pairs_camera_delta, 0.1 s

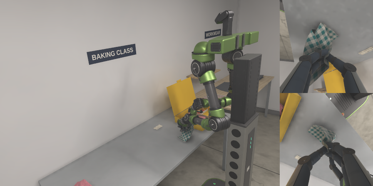R 468 265 1718, -11 91 39, 3 40 -92, 0, tips 0 -4 146, 12 7 148, -12 4 147. L 403 331 1727, 25 59 77, -90 -14 41, 0, tips 0 5 145, 12 -3 147, -12 -3 147. Base. Camera 1040, -10 -94 -32

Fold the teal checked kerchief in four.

R: position x=-3 y=-11 z=-1 rotation rx=+0.1 ry=-3.3 rz=-1.3 thumb thumb_x=+0 thumb_y=+26 thumb_z=-16 index index_x=+0 index_y=-21 index_z=-11 middle middle_x=+0 middle_y=-20 middle_z=-11 | L: position x=-10 y=-19 z=-12 rotation rx=-3.1 ry=+2.4 rz=+0.3 grip=+1 thumb thumb_x=+0 thumb_y=-23 thumb_z=-14 index index_x=+0 index_y=+20 index_z=-11 middle middle_x=+0 middle_y=+20 middle_z=-11 | base forward=+0 left=+0 turn_left=+0.0
